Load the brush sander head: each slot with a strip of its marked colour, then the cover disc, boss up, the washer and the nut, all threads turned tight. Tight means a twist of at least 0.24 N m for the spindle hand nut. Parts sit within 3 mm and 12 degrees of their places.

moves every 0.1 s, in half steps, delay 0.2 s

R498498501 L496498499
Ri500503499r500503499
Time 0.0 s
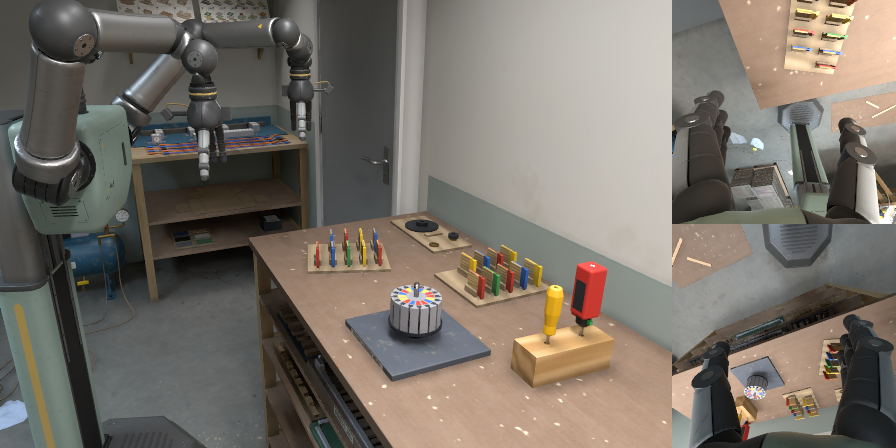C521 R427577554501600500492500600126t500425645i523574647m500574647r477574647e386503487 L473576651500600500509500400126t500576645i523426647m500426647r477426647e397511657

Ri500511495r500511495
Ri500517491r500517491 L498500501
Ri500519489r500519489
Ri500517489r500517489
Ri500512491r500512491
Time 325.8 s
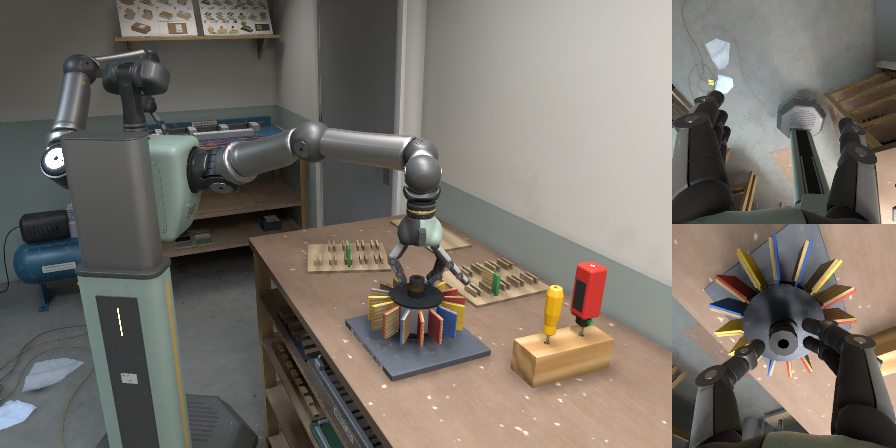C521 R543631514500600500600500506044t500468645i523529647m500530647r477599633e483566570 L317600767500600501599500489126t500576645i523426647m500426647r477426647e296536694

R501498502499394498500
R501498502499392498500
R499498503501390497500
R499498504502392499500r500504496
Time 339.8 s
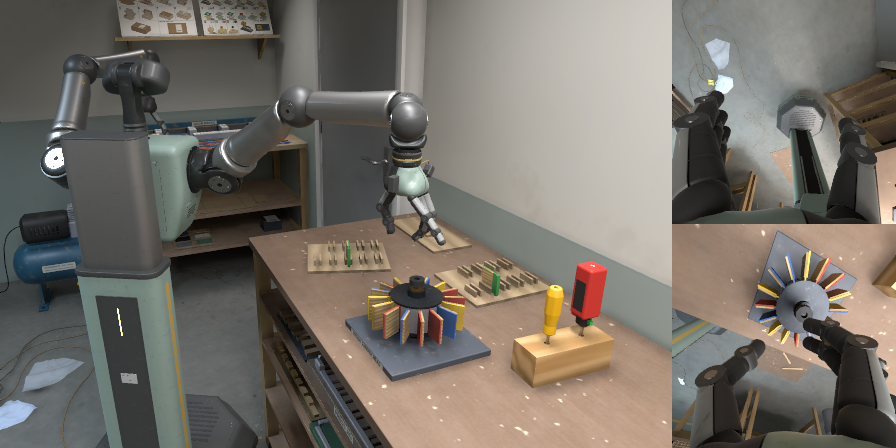C521 R539610517499600500592501461046t500467644i523531646m500531646r477602629e478552575 L317600767500600501599500489126t500576645i523426647m500426647r477426647e296536694

R513550487499464498500
R504538494499484498500
R499522496
hold
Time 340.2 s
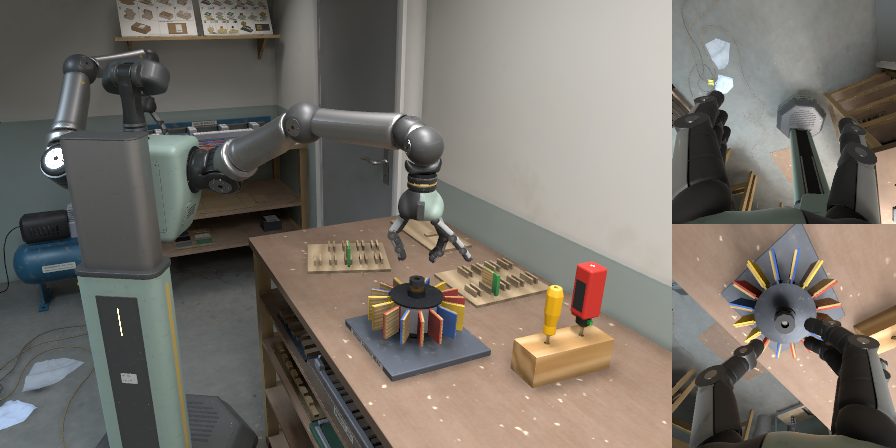C521 R543619514500600501599500489047t500467645i523531646m500531646r477602629e479558572 L317600767500600501599500489126t500576645i523426647m500426647r477426647e296536694

hold
R497498499
hold
R497504499
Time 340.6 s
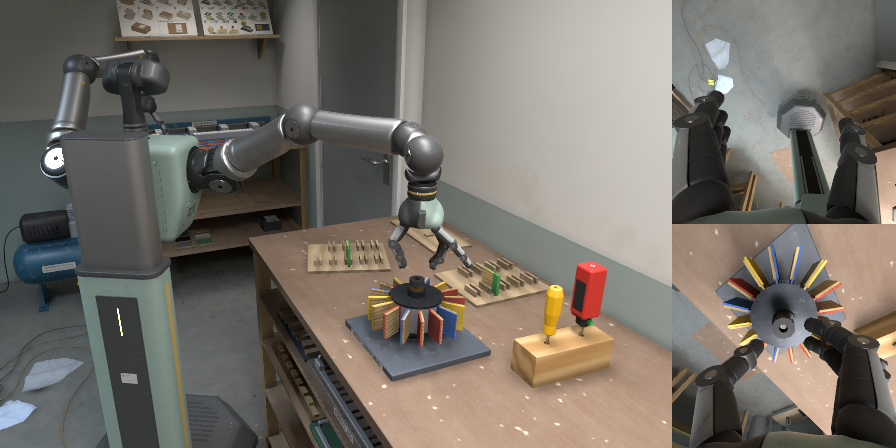C521 R543621514500600500599500489047t500467645i523531646m500531646r477602629e479558572 L317600767500600501599500489126t500576645i523426647m500426647r477426647e296536694

R497514497
R495528497
R496538499
R497538499
R497528499
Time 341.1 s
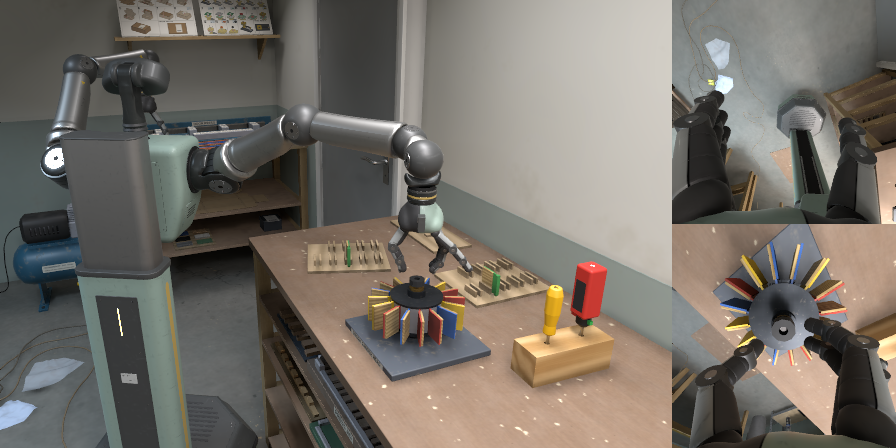C521 R543626514500600500599500489047t500467645i523531646m500531646r477602629e478559570 L317600767500600501599500489126t500576645i523426647m500426647r477426647e296536694

R497516499
R497504497
hold
R497498499
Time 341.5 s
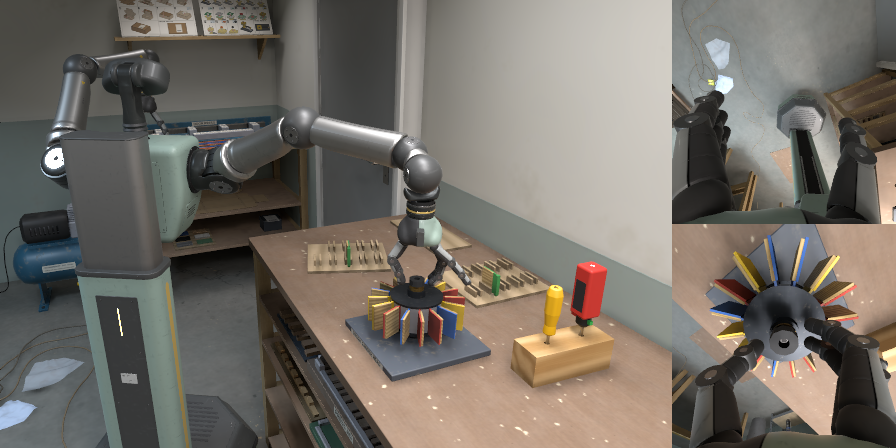C521 R543631514500600500599500489047t500467645i523531646m500531646r477602629e478560569 L317600767500600501599500489126t500576645i523426647m500426647r477426647e296536694

hold
Rt500504500i500497501m500497501
Rt500505500i500496501m500496501
Rt500505500i500495500m500495500
Rt500506500i500494500m500494500
Rt500506500i500494500m500494500
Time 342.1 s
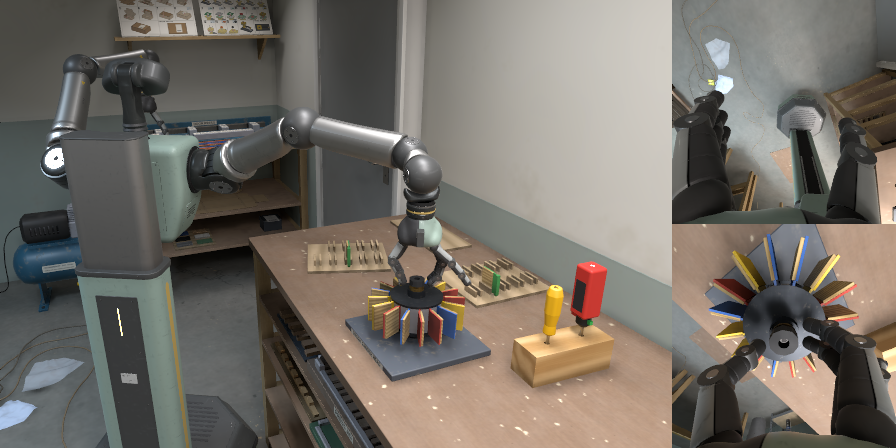C521 R543631514500600500599500489040t500471645i523528647m500528647r477602629e478560569 L317600767500600501599500489126t500576645i523426647m500426647r477426647e296536694

Rt500506500i500495500m500495500
Rt500506500i500494500m500495500
Rt500503500i500494500m500494500
Rt500500499i500494500m500499500
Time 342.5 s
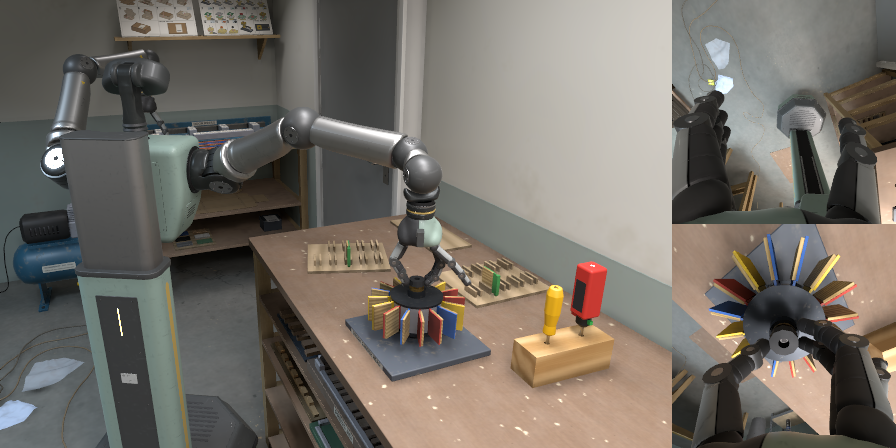C521 R543631514500600500599500489029t500476645i523522647m500523647r477602629e478560569 L317600767500600501599500489126t500576645i523426647m500426647r477426647e296536694

Ri500494499
Ri500494499
Ri500495500
Ri500495500
